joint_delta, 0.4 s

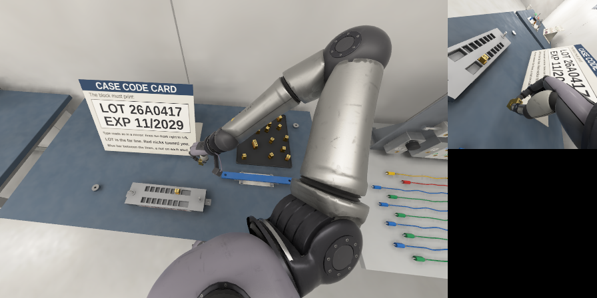R joints 131 38 23 133 -153 -18 86, 395 -64 97, 0 0 -100, 67 74 0, 2, tips 12 30 105, 13 51 105, 6 37 56, -8 35 49. Torso joints 838. Base. Head -25 59. Camera 112 -30 645, 46 -21 -86, -42 -91 0

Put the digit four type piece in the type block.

R487287514356600817257498t500508497i501492498m500500501r500500500 B500500500
